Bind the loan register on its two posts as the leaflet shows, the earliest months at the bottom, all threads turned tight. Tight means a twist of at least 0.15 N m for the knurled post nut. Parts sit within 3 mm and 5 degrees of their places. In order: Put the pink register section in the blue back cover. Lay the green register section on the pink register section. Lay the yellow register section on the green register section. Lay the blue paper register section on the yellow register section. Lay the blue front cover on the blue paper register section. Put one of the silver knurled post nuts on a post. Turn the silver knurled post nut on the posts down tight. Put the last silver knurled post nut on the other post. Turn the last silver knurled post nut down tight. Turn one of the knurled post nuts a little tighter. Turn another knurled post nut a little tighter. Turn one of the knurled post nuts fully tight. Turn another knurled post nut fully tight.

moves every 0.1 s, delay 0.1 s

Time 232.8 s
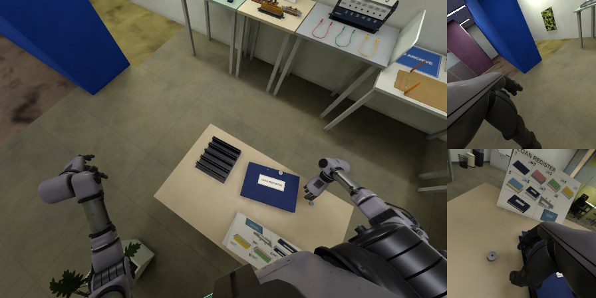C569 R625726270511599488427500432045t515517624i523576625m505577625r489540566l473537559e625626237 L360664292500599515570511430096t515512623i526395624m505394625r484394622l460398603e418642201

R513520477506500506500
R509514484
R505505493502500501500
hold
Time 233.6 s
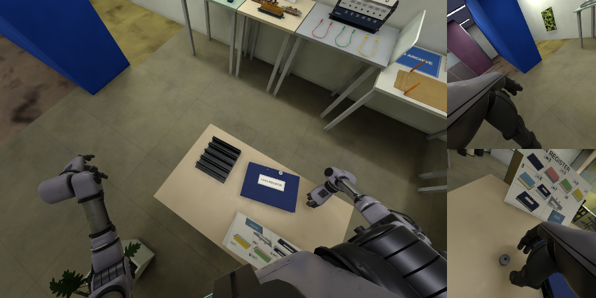C569 R631734262504600496427500432044t515517624i523576625m505576625r489540566l473537559e625626233 L360664292500599515570511430096t515512623i526395624m505394625r484394622l460398603e418642201

R504519493t500505500i500496500m500495500
R501513498t500504500i500496500m500495500
R500508499t500504500i500496500m500495500
Rt500504500i500496500m500495500
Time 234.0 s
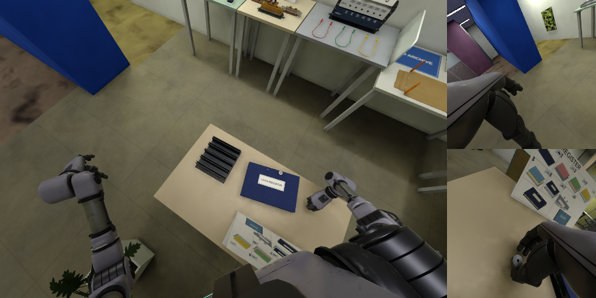C569 R632743258500600500427500432032t515523624i523571625m505569625r489540566l473537559e619632236 L360664292500599515570511430096t515512623i526395624m505394625r484394622l460398603e418642201

R500501500t500504500i500496500m500495500
Rt500504500i500496500m500495500
Rt500505500i500496500m500495500
Rt500505500i500496500m500495500
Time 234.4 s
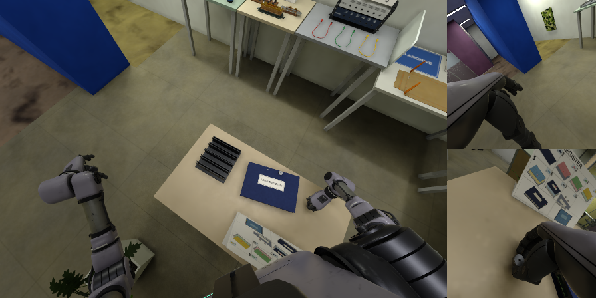C569 R632743258500600500427500432022t515528624i522566625m505563625r489540566l473537559e618633237 L360664292500599515570511430096t515512623i526395624m505394625r484394622l460398603e418642201

Rt501500500i500496500m500500499
Rt500502499i500501500m500499499
Rt501509498i500498499m500496498r500500499
Rt501515496i500495498m500493498r500500497l500500498
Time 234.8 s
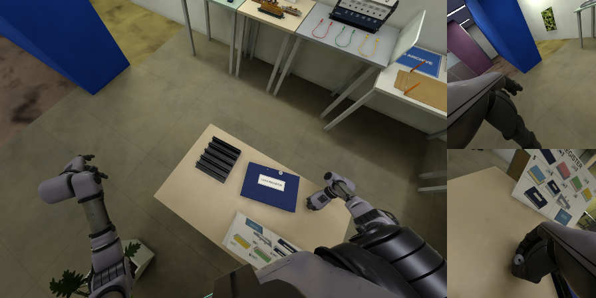C569 R632743258500600500427500432021t515528625i522564625m505563625r489540566l473537559e618632237 L360664292500599515570511430096t515512623i526395624m505394625r484394622l460398603e418642201

hold
R500499500r500500497l500500497
R500494500r500500497
R501486500t500511497l500500498
